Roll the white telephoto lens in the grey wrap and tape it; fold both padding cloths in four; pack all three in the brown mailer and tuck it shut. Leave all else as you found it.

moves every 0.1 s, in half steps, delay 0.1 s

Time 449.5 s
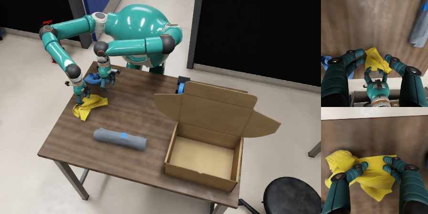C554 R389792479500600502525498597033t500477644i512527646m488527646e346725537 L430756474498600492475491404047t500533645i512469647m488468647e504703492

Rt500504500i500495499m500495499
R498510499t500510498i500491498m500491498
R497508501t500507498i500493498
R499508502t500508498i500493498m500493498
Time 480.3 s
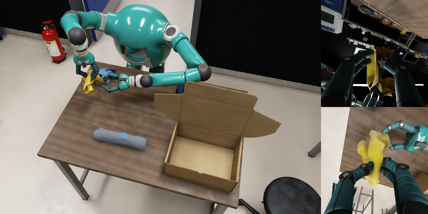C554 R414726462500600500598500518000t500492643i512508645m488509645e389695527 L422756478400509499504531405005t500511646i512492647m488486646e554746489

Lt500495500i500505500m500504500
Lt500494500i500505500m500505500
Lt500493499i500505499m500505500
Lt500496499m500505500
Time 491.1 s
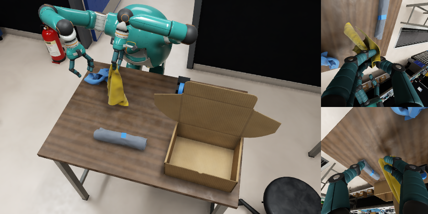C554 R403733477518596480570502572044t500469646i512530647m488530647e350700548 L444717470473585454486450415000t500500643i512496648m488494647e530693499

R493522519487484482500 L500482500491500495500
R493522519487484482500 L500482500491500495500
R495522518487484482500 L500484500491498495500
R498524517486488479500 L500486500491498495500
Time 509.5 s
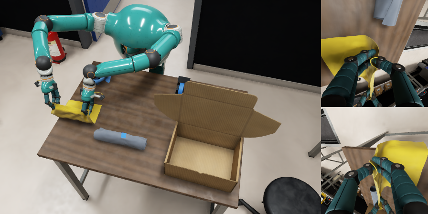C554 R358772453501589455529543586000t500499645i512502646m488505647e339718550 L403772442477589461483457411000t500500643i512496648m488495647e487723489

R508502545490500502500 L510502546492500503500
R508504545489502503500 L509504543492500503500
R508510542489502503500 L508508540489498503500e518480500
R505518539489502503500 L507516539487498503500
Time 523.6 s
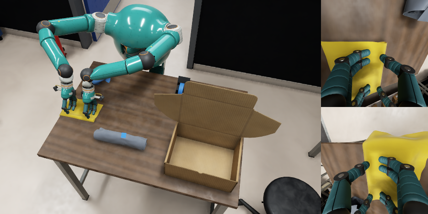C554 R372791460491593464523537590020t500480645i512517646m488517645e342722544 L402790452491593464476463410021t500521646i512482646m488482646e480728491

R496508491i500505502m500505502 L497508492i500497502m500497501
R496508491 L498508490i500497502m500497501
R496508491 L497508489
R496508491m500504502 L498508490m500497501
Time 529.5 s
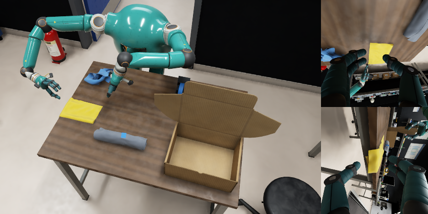C554 R347794492582522448524403497066t500458646i512541647m488541647e323740580 L434758466458591495481486403037t500528646i512473647m488473647e530718485

R499514511506508485500 L505496503503500504500
R499510506504506488500t500498500m500502500 L504498502
R500508504503504490500 L504498500502500501500
hold
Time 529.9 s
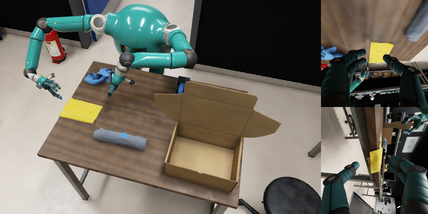C554 R347796494582515445513401493071t500455646i512544647m488543647e323742581 L435757466456590496481487403039t500529646i512472647m488473647e532719485

R501502503501502498500
hold
hold
hold
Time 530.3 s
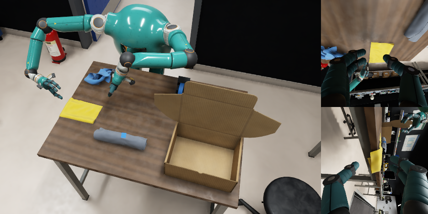C554 R347797494581514444512401492072t500455646i512544647m488544647e323743581 L435757466456590497481487403039t500529646i512472647m488473647e532719486

R506500492500498500500
R514500487499496497500
R522500480497496496500e503504477
R527500473497496496500e504508475
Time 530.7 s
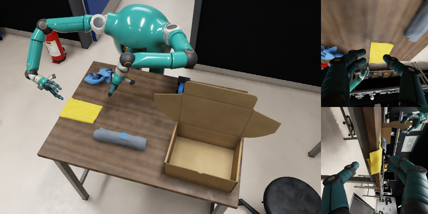C554 R349797493583513445511401492072t500455646i512544647m488544647e323744580 L435757466456590497481487403039t500529646i512472647m488473647e532719485

R533500472497494496500e505510473
R533500474497494496500e504516479
R534500477496494495500e504518479
R533502479496496494500e505514478
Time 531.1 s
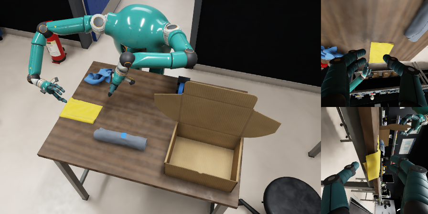C554 R356796487585509448508400495072t500455646i512544647m488544647e324746574 L435757466456590497481487403039t500529646i512472647m488473647e532719486

R527500482498496495500
R522498489499496497500
R511500497498498499500
hold
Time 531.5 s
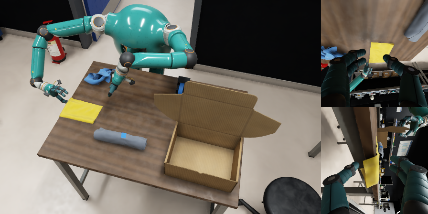C554 R361796484587506451505400497072t500455646i512544647m488544647e325748570 L435757466456590497481487403039t500529646i512472647m488473647e532719485

R500500500
hold
hold
R503500499500496500500
R505500496499490497500
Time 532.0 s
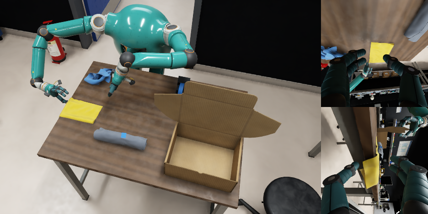C554 R362796484587506451505400497072t500455646i512544647m488544647e325748570 L435757466456590497481487403039t500529646i512472647m488473647e532719485

R507500495499488497500
R505500496499488497500
R503500499
R501500498500498500500
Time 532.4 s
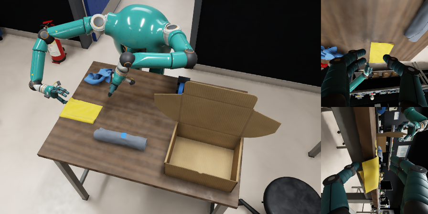C554 R363796483591504458503400498072t500455646i512544647m488544647e326751566 L435757466456590497481487403039t500529646i512472647m488473647e532719485

R500500500
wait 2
Rt500506500i500496500m500495500
Rt500502500i500498500m500498500
Rt500509499i500494499m500493499
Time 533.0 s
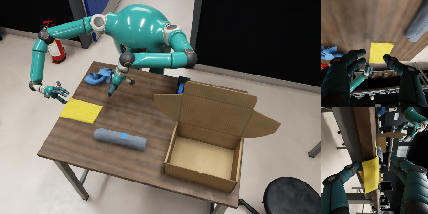C554 R363796483591504459504400498071t500455646i512544647m488543647e327751566 L435757466456590497481487403039t500529646i512472647m488473647e532719485

Rt500502500i500497500m500498500
Rt500507499i500495499m500495499
Rt500501500i500497500m500498500
Rt500505500i500496500m500496500
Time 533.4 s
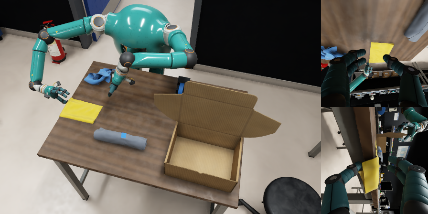C554 R363796483591504459504400498058t500463645i512538646m488538646e327751566 L435757466456590497481487403039t500529646i512472647m488473647e532719485

Rt500502500
Rt500505500i500496500m500496500
Rt500512498i500491499m500491499
Rt500502500i500498500m500498500
Rt500510498i500491499m500492499
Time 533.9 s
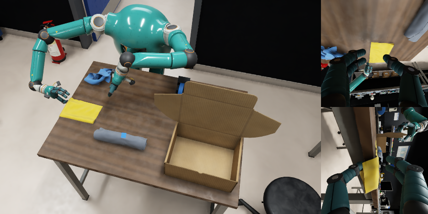C554 R363796483591504459504400498047t500468645i512533646m488533646e327751566 L435757466456590497481487403039t500529646i512472647m488473647e532719485

Rt500496501i500501501m500501501
Rt500499501i500499501m500499501
hold
R500498500t500502501i500497500m500497500
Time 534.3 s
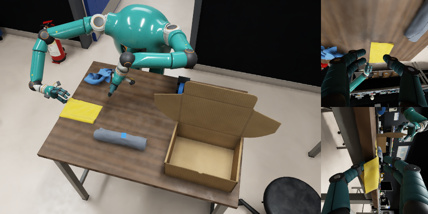C554 R363796483591504459504400498039t500472644i512529646m488529646e327751566 L435757466456590497481487403039t500529646i512472647m488473647e532719485

R500496500t500506499i500495499m500495499
Rt500503500i500496500m500497500
R500498500t500504499i500496499m500497499
R500498500t500511497i500491498m500491498
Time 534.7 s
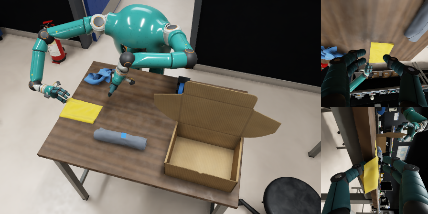C554 R363796483591504459504400498035t500474645i512526646m488526646e326751566 L435757466456590497481487403039t500529646i512472647m488473647e532719485

R500496500t500503500i500496500m500496500
Rt500499501i500496501m500497501
R500492500i500498501m500498501
Rt500504499i500499500m500499500
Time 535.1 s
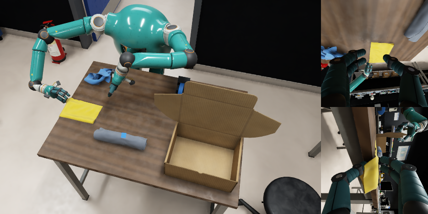C554 R363796483591504459504400498030t500474646i512521646m488521646e326750566 L435757466456590497481487403039t500529646i512472647m488473647e532719485

R503496499t500514496i500493498m500493498
Rt500520493i500490496m500490496
R502494501t500526490i500485494m500485495
R500490500t500526490i500488495m500488496
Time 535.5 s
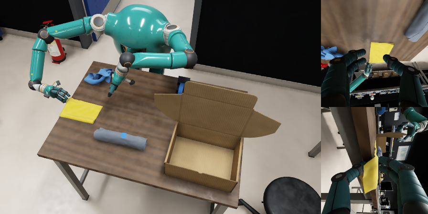C554 R363796483591505459504400498024t500474646i512515645m488516645e326750566 L435757466456590497481487403039t500529646i512472647m488473647e532719485

Rt500527489i500491497m500491497
R500484500t500526490m500496499
Rt500527489i500497500m500497499
R500482500t500531487i500496499m500496499
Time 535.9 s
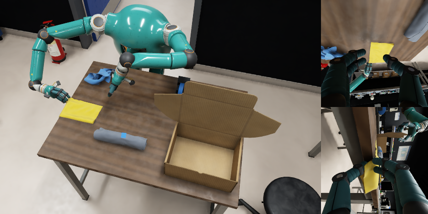C554 R363796483591505459505400497010t500476646i512503640m488504641e326750566 L435757466456590497481488403039t500529646i512472647m488473647e532719485

Rm500496499
Ri500497499
Rt500533485i500498499m500498499
hold
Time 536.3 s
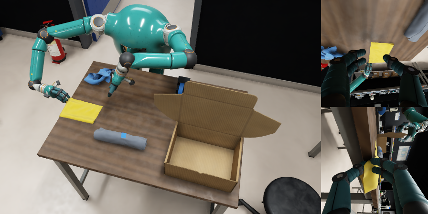C554 R363796483591505459505400497008t500475646i512499639m488500640e326750566 L435757466456590497481488403039t500529646i512472647m488473647e532719485

Rm500499500
Ri500499500
hold
Rm500499500
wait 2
R500490500t500534485i500499500
R500496500
R497498501
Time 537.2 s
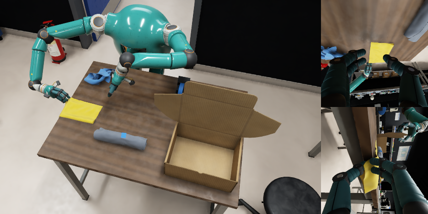C554 R363796483591505459505400498005t500476646i512497639m488498639e326750566 L435757466456590497481488403039t500529646i512472647m488473647e532719485

R497498501t500532485i500498499m500499499
R495496502t500531485m500498499
R492496503t500530486
Rt500530486i500498500m500498500
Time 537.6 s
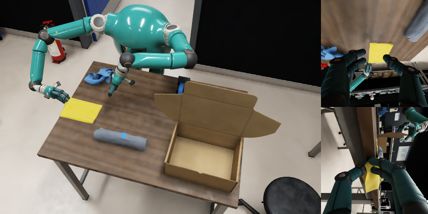C554 R363797483591505459504400498000t500481646i512496639m488497639e327751566 L435757466456590497481488403039t500529646i512472647m488473647e532719485

R489492503
Ri500498500m500498500
Rt500528485i500497499m500497499
Rt500522488i500493498m500493498
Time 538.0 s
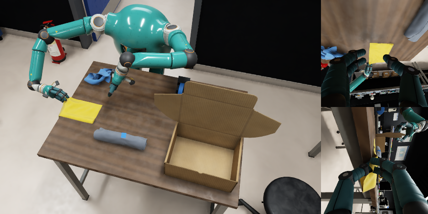C554 R361795483591503458503400499000t500491644i512499641m488500641e326751566 L435757466456590497481487403039t500529646i512472647m488473647e532719485

Ri500493497
hold
Rt500521488i500492497m500491497
hold
hold
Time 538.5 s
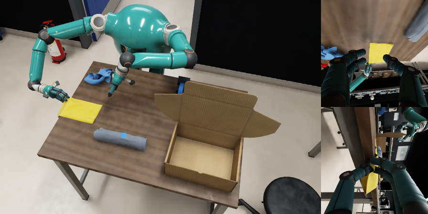C554 R361796484591504459504400498000t500492644i512499641m488500641e327751566 L435757466456590497481487403039t500529646i512472647m488473647e532719485

Rt500522487i500491496
hold
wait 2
R500494500501500503500 L502500501
R498488499502500505500 L504500500
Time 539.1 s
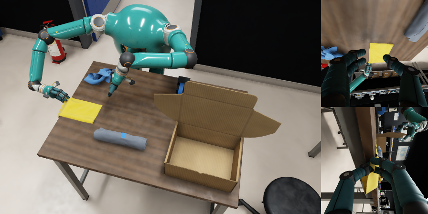C554 R361797484591504459504400498000t500492644i512499641m488500642e327751566 L435757466456590497481487403039t500529646i512472647m488473647e532719485

R497480501503500508500 L506500501501500503500
R497476501505500512500 L508500502
R499470502506500514500 L511500501500500504500
R499466502507500517500 L512498499502500505500
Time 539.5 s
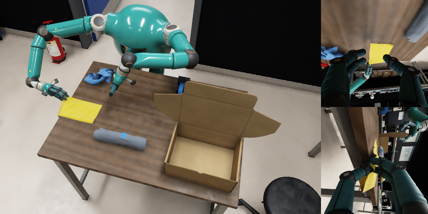C554 R361792484590512459511401495000t500492644i512499641m488500642e326747568 L437757467455589497481487403039t500529646i512472647m488473647e534720486

R500460500508500520500 L513500500502500505500
R501458498507498522500 L515502501502500505500
R501460498503494524500 L515500501504500506500
R503462499499492524500m500490496 L515498501505498507500e523498507
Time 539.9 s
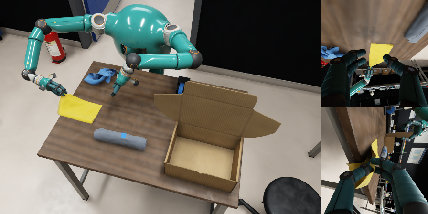C554 R361784484588527460526404491000t500492644i512499641m488500642e325738572 L440757467451587498482488402039t500529646i512472647m488473647e538721486

R505466498494490524500 L515500501505498507500e523500507
R507466499494490524500 L513500502504498506500
R508468497494492524500 L513500500504498505500
R511468497494492524500 L513498502506500505500
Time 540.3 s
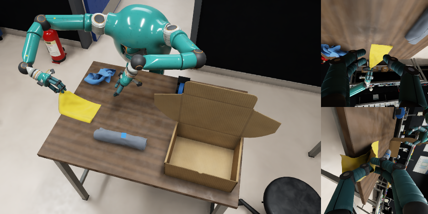C554 R362777484584542465544410496000t500492644i512499642m488501642e325732574 L442757467447585500484490402039t500529646i512472647m488473647e543722488

R513470497495490522500 L513500502505500507500
R514470498495490522500t500522487 L513500502504498506500
R515470497494492524500 L514500503504498506500
R517470498494492524500 L513498502505498507500
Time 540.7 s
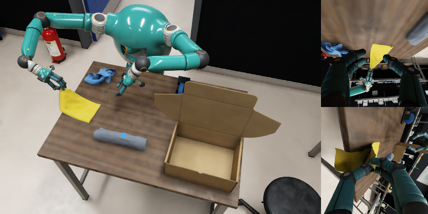C554 R365771483577555468559419503000t500492644i512499642m488501642e326728575 L445757467443582503485493401039t500529646i512472647m488473647e548723489

R517472498496490525500i500490496 L513500502505498507500
R517472498496490525500m500489495 L513500502506498505500
R518472496494490524500e508474493 L513498502504498505500
R520472497494490524500e507478490 L513498502504498506500
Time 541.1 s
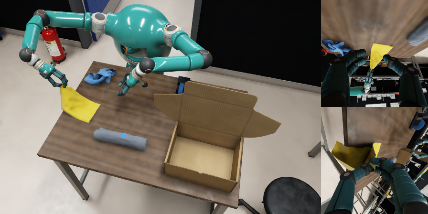C554 R368765483568567471572431510000t500492644i512499642m488501643e327725574 L448756468439579505487496401039t500529646i512472647m488473647e552725491

R520472497494492524500e507482490 L513500502505498507500
R520472497495492522500 L511502501505500507500
R520470497495492522500t500522487 L511500501504500506500
R519470498494490524500 L511498501504498506500
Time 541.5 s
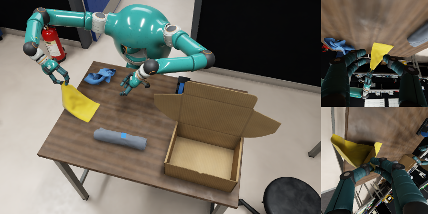C554 R372759482557577472582445518000t500492644i512498642m488501643e329720572 L450756468435576507488499401039t500529646i512472647m488473647e556726492

R519470498493488523500 L512500504504496506500
R520470497492488520500i500490495 L512500504501496507500
R521470498490488520500 L510500503501498507500
R521470498490486520500m500488494 L510500503501498507500
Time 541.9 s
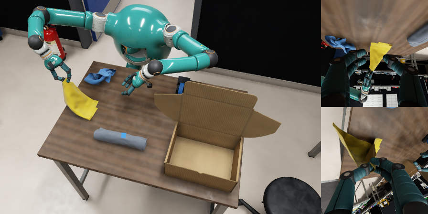C554 R375754481548583471587459526000t500493644i512498642m488501643e331717569 L452756469432573506490500400039t500529646i512472647m488473647e560727494

R522470496490486520500 L510500503501498507500
R524470497490486520500 L510500503501496507500
R526470498490486520500 L510500503501496507500
R526470498490488520500 L512500504501496507500
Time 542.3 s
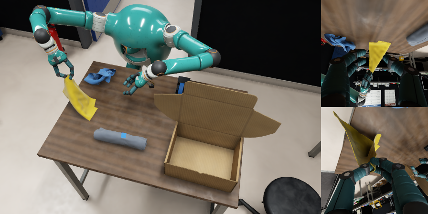C554 R381746481537588469589477539000t500493644i512498642m488502643e333713567 L455756469427568505493500400039t500529646i512472647m488473647e564728497

R527470496490488520500 L510500503501498507500
R527470496489486521500 L510500503501498507500
R527472496489486521500 L510500503501496507500
R529470497490486520500 L509500505500496509500
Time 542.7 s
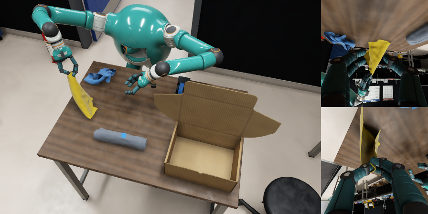C554 R386740480526590465587494549000t500493644i512498642m488502643e336709563 L457756470423564504495500400039t500529646i512472647m488473647e568729500

R529470497490486520500 L509500505500498509500
R529470497490486520500 L510500503501498507500
R529472497490488520500 L510500503501496507500
R529472497490488520500e522472489 L509500505501496507500
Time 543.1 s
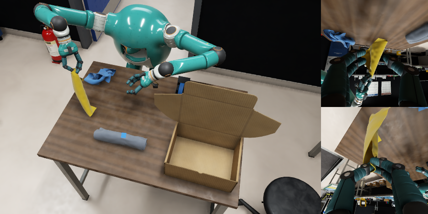C554 R392734479517590460581510557000t500493644i512498642m488502643e340705559 L459756471420560502497500400039t500529646i512472647m488473647e571730503

R529470497490486520500 L509500505501498507500
R529470497490486520500 L508500502501498507500
R529470497490486520500e522486480 L507502504501496507500
R529470497488488519500e521490477 L509500505501496507500
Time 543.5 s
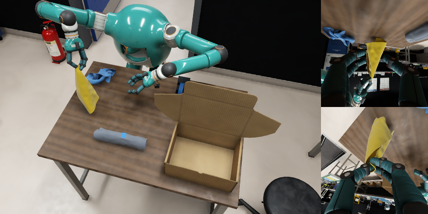C554 R398727478507589454573527563000t500494644i512498642m488502643e345699556 L460756471417555500500500400039t500529646i512472647m488473647e575730506

R529472497490488520500e523488478 L509500505499496506500
R531470496491486522500 L507500504499496506500
R531470496491486522500e529484479 L507502504500496509500
R530470498492486520500e526492475 L509500505500498509500
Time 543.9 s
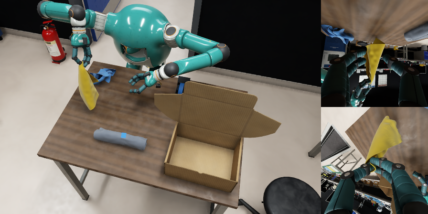C554 R405720477499585448561542567000t500494643i512498642m488503644e350696552 L462756472414551498503500400039t500529646i512472647m488473647e578730509

R529470497493486519500 L508500506499498506500
R530470495492486520500 L506500505499496506500
R531470496492486520500 L507502504501496507500
R533470497492486520500 L509502505501496507500
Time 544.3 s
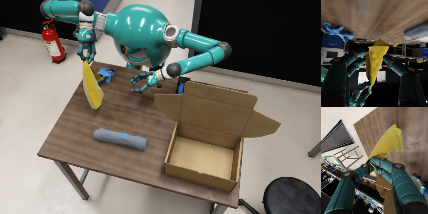C554 R411714477492581442546554570000t500494643i512498642m488503644e356693547 L464756473411546495505500400039t500529646i512472647m488473647e580730513

R531472496492486520500 L506500505501496507500
R531472496492488520500 L506500505499496506500
R529474497493488519500 L504500505499498506500
R526476498492488516500 L505500503499498506500
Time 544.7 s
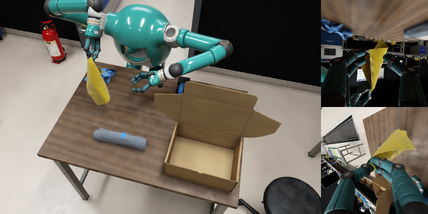C554 R418708476486576437531564570000t500494643i512498642m488503644e363689545 L465756474409541493508500400039t500529646i512472647m488473647e583729516

R521482498494490512500m500486493 L504500505500498504500
R516484499495494511500 L503500504500498504500
R509492500
R503498499499498502500
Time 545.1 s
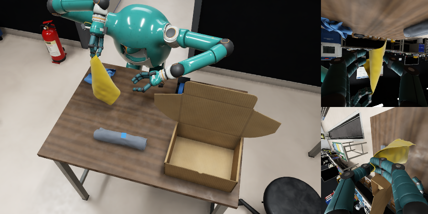C554 R422703475483572432520570569000t500494643i512498642m488503644e368686544 L466756475408538491509500400039t500529646i512472647m488473647e584729518

L500500500
hold
hold
hold
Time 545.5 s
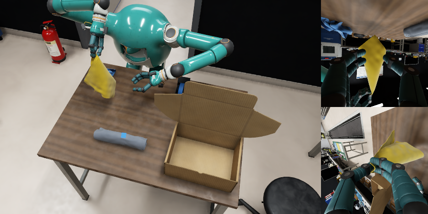C554 R422704475483572432520570569000t500494643i512498642m488503644e368686544 L466756475408538491509500400039t500529646i512472647m488473647e584729518

hold
R503498499501498503500
R507494499500498504500 L502500501499500502500
R506494501498498504500
